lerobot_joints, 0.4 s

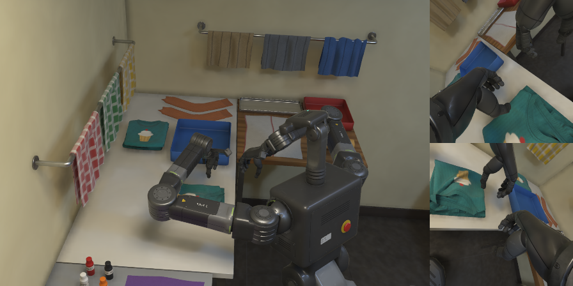R joints 109 35 -85 132 67 -85 79, 408 -46 108, 0 0 -100, 95 32 0, 45, tips 15 17 124, 21 77 126, 4 77 125, -13 78 122, -28 79 109. L joints 102 43 -81 106 89 -64 10, 507 79 108, 0 0 -100, -57 82 0, 46, tips 15 -17 124, 21 -77 125, 4 -77 125, -13 -78 122, -27 -79 110. Torso joints 183. Base. Camera -678 1029 1246, 65 -53 -55, -61 -79 4
{"right_j1.pos": 109.3, "right_j2.pos": 35.4, "right_j3.pos": -84.7, "right_j4.pos": 132.1, "right_j5.pos": 66.9, "right_j6.pos": -85.2, "right_j7.pos": 79.4, "right_grip.pos": 47, "right_thumb_x.pos": 15.2, "right_thumb_y.pos": 17.0, "right_thumb_z.pos": 124.4, "right_index_x.pos": 21.5, "right_index_y.pos": 76.8, "right_index_z.pos": 125.9, "right_middle_x.pos": 4.1, "right_middle_y.pos": 77.0, "right_middle_z.pos": 125.4, "right_ring_x.pos": -12.6, "right_ring_y.pos": 77.8, "right_ring_z.pos": 121.7, "right_little_x.pos": -27.9, "right_little_y.pos": 79.5, "right_little_z.pos": 109.4, "left_j1.pos": 102.1, "left_j2.pos": 42.9, "left_j3.pos": -80.8, "left_j4.pos": 106.5, "left_j5.pos": 88.9, "left_j6.pos": -63.6, "left_j7.pos": 9.8, "left_grip.pos": 47, "left_thumb_x.pos": 15.2, "left_thumb_y.pos": -16.7, "left_thumb_z.pos": 124.2, "left_index_x.pos": 20.7, "left_index_y.pos": -77.2, "left_index_z.pos": 125.1, "left_middle_x.pos": 3.8, "left_middle_y.pos": -77.3, "left_middle_z.pos": 125.4, "left_ring_x.pos": -12.5, "left_ring_y.pos": -77.7, "left_ring_z.pos": 121.9, "left_little_x.pos": -27.2, "left_little_y.pos": -79.4, "left_little_z.pos": 109.7, "t1.pos": 183.4, "forward.pos": 0.0, "left.pos": 0.0, "turn_left.pos": 0.0}

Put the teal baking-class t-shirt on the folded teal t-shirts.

{"right_j1.pos": 112.5, "right_j2.pos": 17.0, "right_j3.pos": -85.3, "right_j4.pos": 131.8, "right_j5.pos": 69.3, "right_j6.pos": -97.5, "right_j7.pos": 103.4, "right_grip.pos": 47, "right_thumb_x.pos": 15.3, "right_thumb_y.pos": 16.8, "right_thumb_z.pos": 124.4, "right_index_x.pos": 21.4, "right_index_y.pos": 76.9, "right_index_z.pos": 125.8, "right_middle_x.pos": 4.1, "right_middle_y.pos": 77.8, "right_middle_z.pos": 125.4, "right_ring_x.pos": -12.6, "right_ring_y.pos": 77.8, "right_ring_z.pos": 121.7, "right_little_x.pos": -27.8, "right_little_y.pos": 79.6, "right_little_z.pos": 109.4, "left_j1.pos": 100.0, "left_j2.pos": 41.2, "left_j3.pos": -78.6, "left_j4.pos": 100.0, "left_j5.pos": 97.0, "left_j6.pos": -64.7, "left_j7.pos": -7.8, "left_grip.pos": 48, "left_thumb_x.pos": 15.2, "left_thumb_y.pos": -16.5, "left_thumb_z.pos": 124.2, "left_index_x.pos": 20.7, "left_index_y.pos": -77.3, "left_index_z.pos": 125.0, "left_middle_x.pos": 3.9, "left_middle_y.pos": -77.3, "left_middle_z.pos": 125.4, "left_ring_x.pos": -12.5, "left_ring_y.pos": -77.8, "left_ring_z.pos": 121.8, "left_little_x.pos": -27.1, "left_little_y.pos": -79.6, "left_little_z.pos": 109.6, "t1.pos": 183.2, "forward.pos": 0.1, "left.pos": 0.2, "turn_left.pos": 0.0}
